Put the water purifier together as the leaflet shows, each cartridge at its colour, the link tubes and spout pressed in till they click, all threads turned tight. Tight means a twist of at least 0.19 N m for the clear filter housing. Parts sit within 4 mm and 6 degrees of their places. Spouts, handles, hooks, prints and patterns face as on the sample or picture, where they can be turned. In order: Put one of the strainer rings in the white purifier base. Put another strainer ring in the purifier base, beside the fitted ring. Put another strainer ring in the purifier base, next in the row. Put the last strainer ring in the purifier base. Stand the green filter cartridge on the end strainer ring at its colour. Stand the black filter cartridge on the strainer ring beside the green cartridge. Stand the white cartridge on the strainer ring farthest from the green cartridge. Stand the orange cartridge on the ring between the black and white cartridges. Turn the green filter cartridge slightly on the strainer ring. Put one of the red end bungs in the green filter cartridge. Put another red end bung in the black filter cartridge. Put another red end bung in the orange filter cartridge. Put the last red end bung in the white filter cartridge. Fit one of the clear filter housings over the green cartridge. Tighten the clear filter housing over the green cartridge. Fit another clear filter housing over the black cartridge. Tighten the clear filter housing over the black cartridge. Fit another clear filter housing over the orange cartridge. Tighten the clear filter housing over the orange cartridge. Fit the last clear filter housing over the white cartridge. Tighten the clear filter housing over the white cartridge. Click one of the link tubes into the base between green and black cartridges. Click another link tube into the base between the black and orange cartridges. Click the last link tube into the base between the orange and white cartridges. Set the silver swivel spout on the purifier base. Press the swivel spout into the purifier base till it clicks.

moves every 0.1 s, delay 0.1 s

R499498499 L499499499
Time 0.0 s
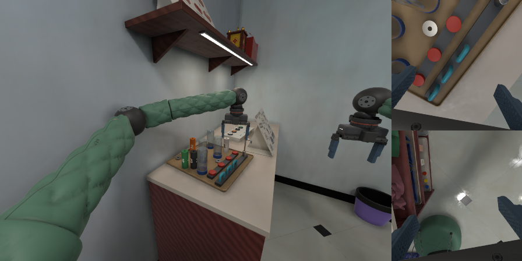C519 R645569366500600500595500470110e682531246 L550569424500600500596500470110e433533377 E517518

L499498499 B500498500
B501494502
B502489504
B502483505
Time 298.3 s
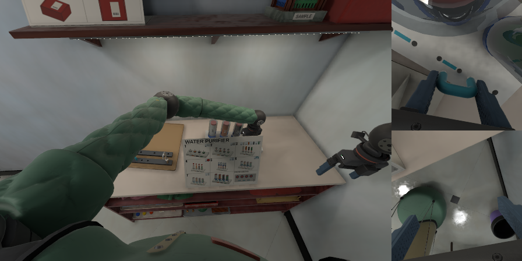C548 R632628307500600500599500488110e689558196 L582686390500600499597500525051e463590365 E507547

L495501501500508500500
L496500500500508500500e508501498
L497500499500508500500
L497499500500508500500
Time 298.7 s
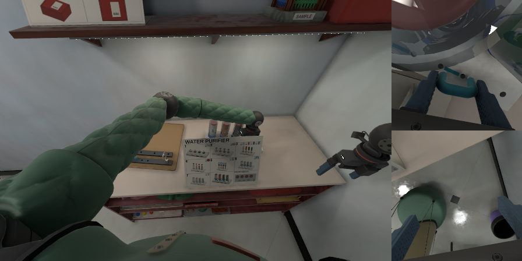C548 R632628307500600500599500488110e689558196 L581687391500600499599500513051e463589366 E507547

L496500500500508500500
L496499500500508500500
L496499499500507500500
L496499499500507500500
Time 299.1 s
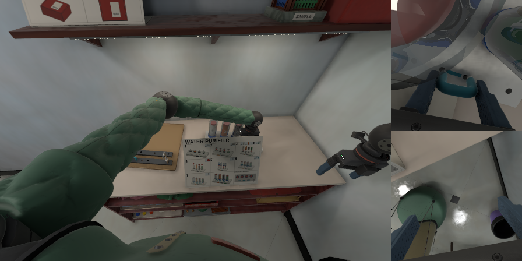C548 R632628307500600500599500488110e689558196 L579687391500600499600500501051e462590366 E507547

L497499500500507500500
L497499499500505500500
L498499499500503500500
hold
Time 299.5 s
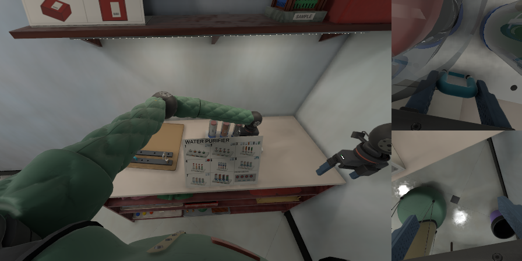C548 R632628307500600500599500488110e689558196 L579688391500600499600500494051e461590366 E507547

L499498499
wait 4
L498497499
hold
hold
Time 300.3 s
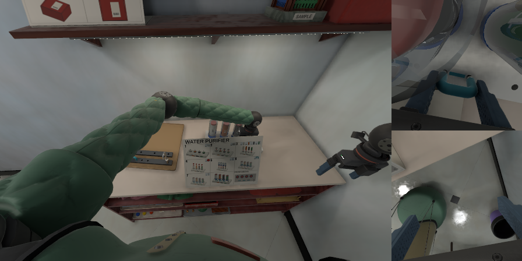C548 R632628307500600500599500488110e689558196 L578687391500600499600500493051e461589366 E507547

hold
L499504496501500500500
L500508494
L500509495e512506496
L499506498
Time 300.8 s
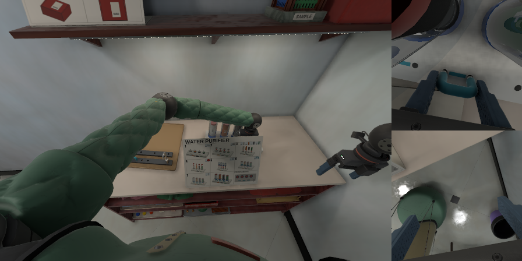C548 R632628307500600500599500488110e689558196 L579690390499600499600501493051e462590366 E507547

L498503499
L498500499
hold
hold
L499501499
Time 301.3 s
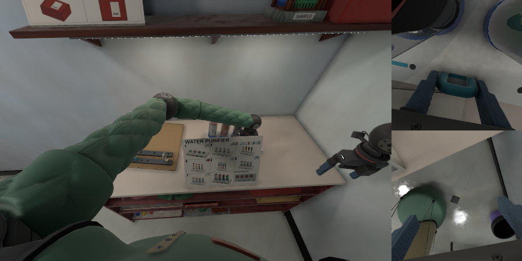C548 R632628307500600500599500488110e689558196 L579691390500600499600500493051e462591366 E507547

L499504499
L499506499
L498506499
L498509499
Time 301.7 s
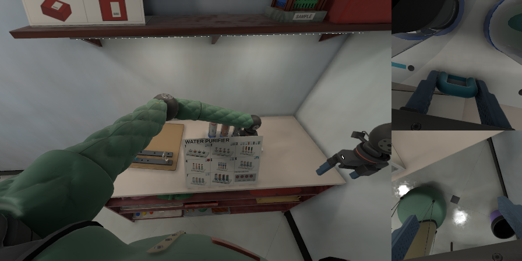C548 R632628308500600500599500488110e689558196 L579693390500600500600500493051e463592366 E507547

L498512499
hold
hold
L498504499
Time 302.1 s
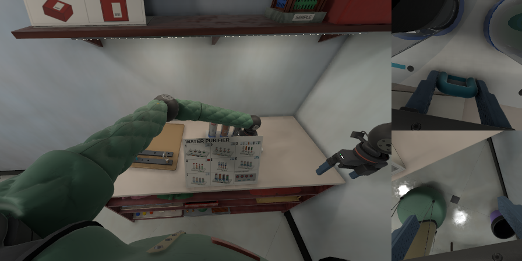C548 R632628308500600500599500488110e690558198 L579693391500600500600500493051e464593366 E507547

L498498499
L498496499
hold
hold
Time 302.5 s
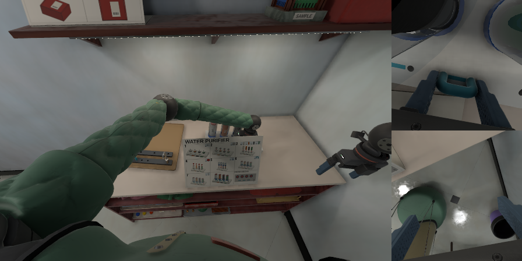C548 R632628308500600500599500488110e689558196 L579693390500600500600500493051e462592365 E507547

hold
L498497498500500500500
hold
hold
hold
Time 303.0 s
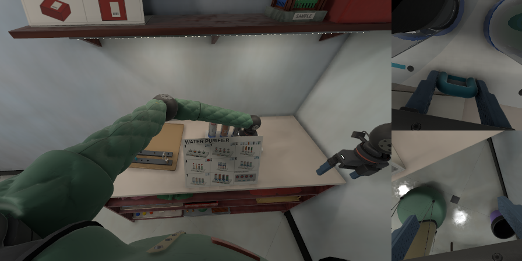C548 R631628307500600500599500488110e689558196 L578693390500600500600500493051e462592365 E507547

L498497498500500500511
hold
hold
hold
hold
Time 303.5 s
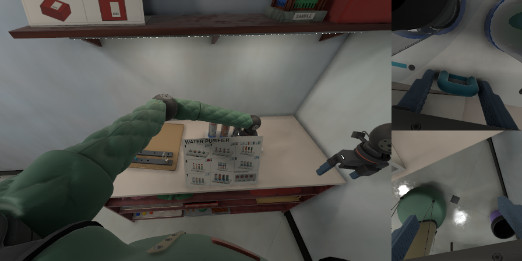C548 R632628307500600500599500488110e689558196 L578692390500600500600500493062e461592365 E507547

hold
hold
hold
L499487502500500501500
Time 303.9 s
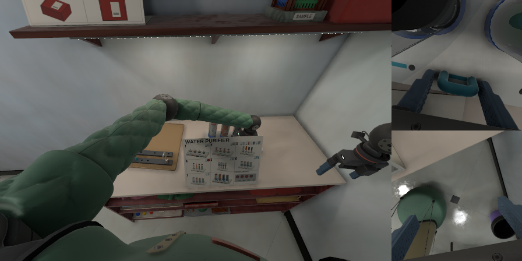C548 R632628308500600500599500488110e689558196 L578693390500600500600500493062e462592365 E507547

L499476504500499501500
L501479503500495500500
L502488501500490500500
L502493500500488500500
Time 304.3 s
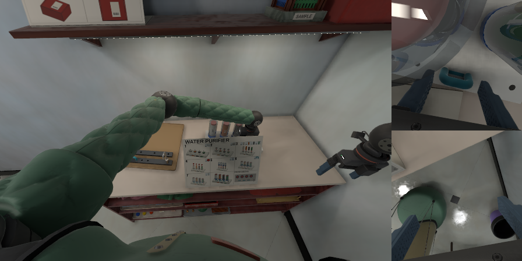C548 R632628307500600500599500488110e689558196 L579686391499600499600501501062e462589366 E507547

L502493500500488500500e510500498
L502494499500488500500
L503492499500488500500
L504486497500489500500
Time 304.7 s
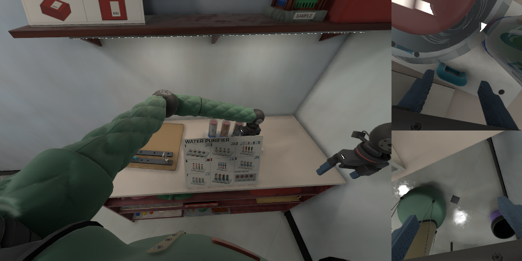C548 R632628307500600500599500488110e689558196 L581683391499600499598501519062e463588366 E507547

L506476495500488500500
L503466495500488499500e506486503
L498461496500490500500
L490457500500491500500
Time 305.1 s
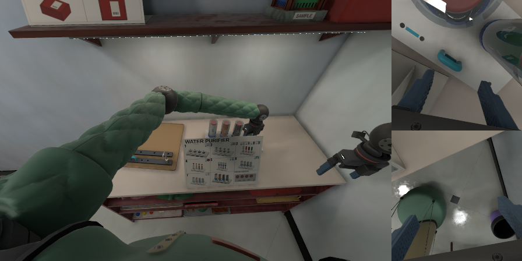C548 R632628307500600500599500488110e689558196 L582670390499600499594501535062e461581368 E507547

L484457502500493500500
L477454505500495500500e483477507
L472453505500497500500
L464458504500500500500
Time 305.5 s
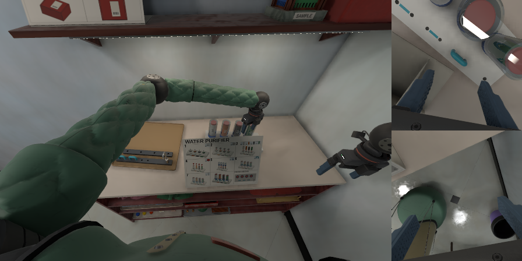C548 R632628307500600500599500488110e689558196 L573651392500600499590501543062e450571372 E507547

L456466501500503500500
L449476498500504500500e458486503
L446486496500505500500e454491500
L443495494499506500500e454496498
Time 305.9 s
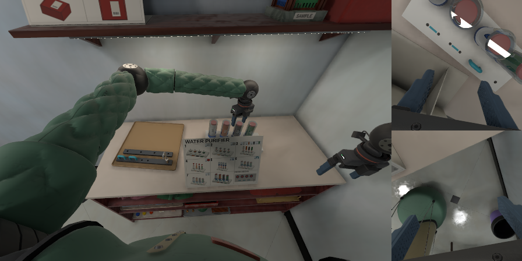C548 R632628307500600500599500488110e689558196 L553641392500600500593500538062e429564373 E507547

L443501492499506500500
L444505492500505500500
L444507491500505501500
L445510491499505501500e456503489
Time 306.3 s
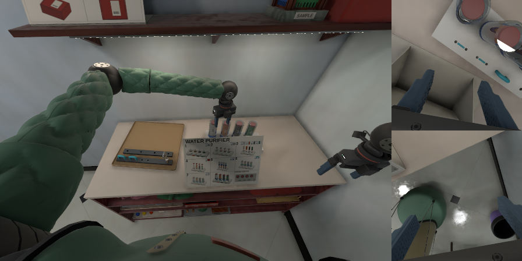C548 R632627307500600500599500488110e690559195 L530642389500600500595500530062e406564370 E507547

L444512490499504500500e456503487
L445512490500504500500e455504485
L444514490500505500500e456506483
L446513491500504500500e458503482
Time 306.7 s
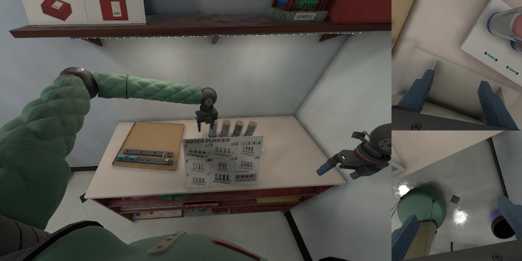C548 R633628307500600500599500488110e690559196 L506649385500600500597500523062e384565362 E507547

L446513491500504500500e459503480
L445513490500504501500e459503478
L445513490500504501500e459502476
L446512490500504500500e460502474
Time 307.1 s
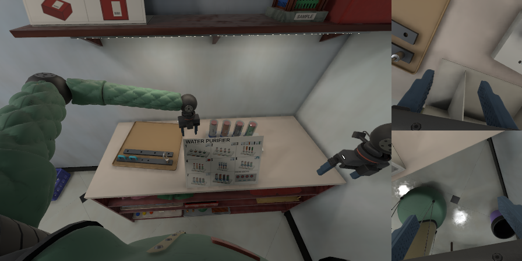C548 R633628308500600500599500488110e690559196 L483655381500600500598500517062e365565352 E507547

L445513490500504500500e460501472
L446513491500504500500
L446513491500504500500
L446513490500504500500
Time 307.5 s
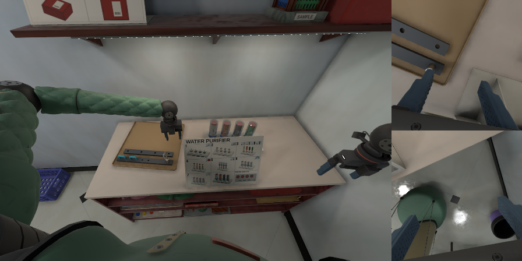C548 R633628308500600500599500488110e691559196 L460661378500600500599500511062e347566338 E507547

L445513490500504500500e467498467
L446512490500504500500
L445513491500505500500
L446514491500505500500
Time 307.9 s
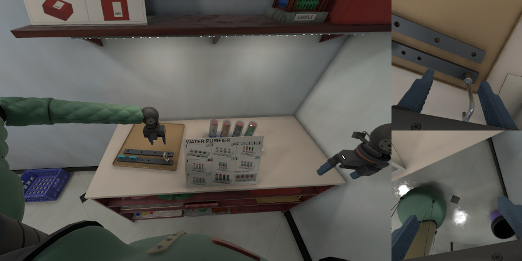C548 R633628308500600500599500488110e691559196 L437667374500600500600500504062e332565321 E507547

L446513491500504501500e475497466
L446513490500504501500e476494466
L445514490500504500500
L446518490500504500500
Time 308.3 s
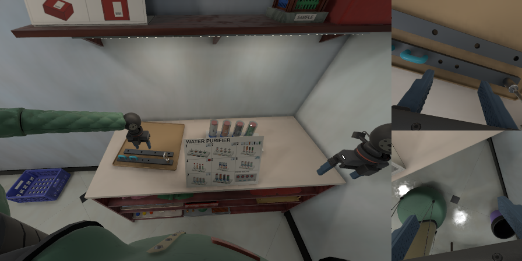C548 R634628308500600500599500488110e691559196 L414673370500600500600500498062e320563305 E507547

L451521491500505500500
L465525494500504500500
L479525497500503500500
L491516498
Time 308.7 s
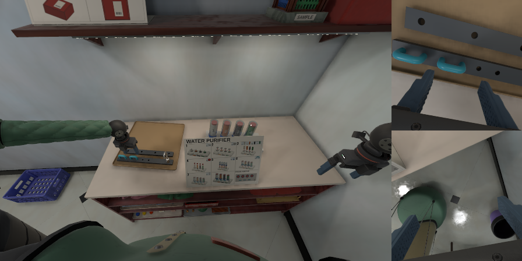C548 R634628308500600500599500488110e692559197 L399684368500600500600500492062e317565296 E507547

hold
hold
hold
hold
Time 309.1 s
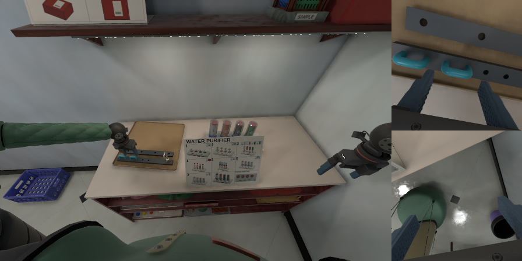C548 R634628308500600500599500488110e691559196 L398685367500600500600500492062e316565296 E507547

hold
hold
L501500500
hold
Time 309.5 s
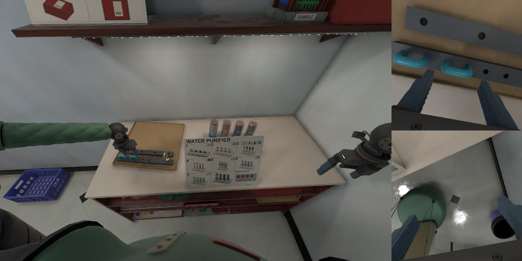C548 R634628308500600500599500488110e692559197 L398685368500600500600500492062e316565296 E507547

hold
hold
L499507498e504500508
L498515499
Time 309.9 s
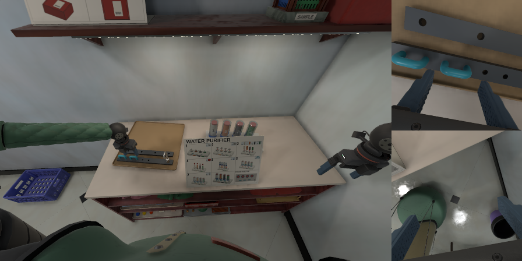C548 R634628308500600500599500488110e691559197 L398687368500600500600500492062e317565297 E507547

L499521499
L499521499
L500517499
L499512499
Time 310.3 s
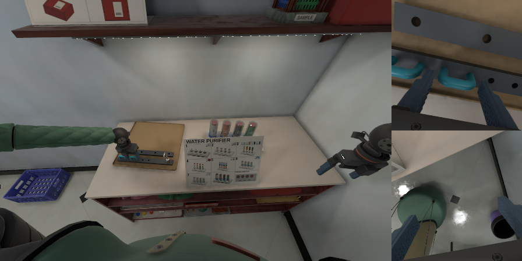C548 R634628308500600500599500488110e691559197 L398696367500600500600500492062e319569300 E507547

L500506499
hold
hold
hold
L500499499500500500477
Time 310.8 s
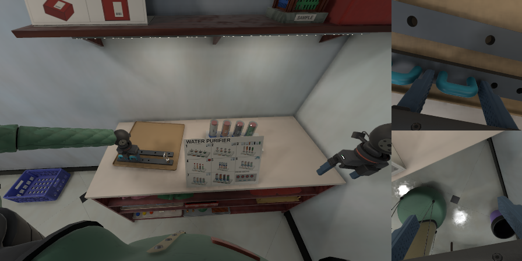C548 R634628308500600500599500488110e691559197 L398698367500600500600500492062e319569301 E507547

hold
hold
hold
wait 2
L499489500
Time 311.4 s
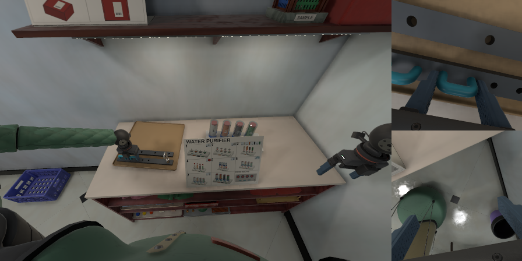C548 R634628308500600500599500488110e691559197 L398698367500600500600500492051e319569301 E507547

L500479500
L507467500500499500500
L516460501500498500500e501489504
L528460503500497500500
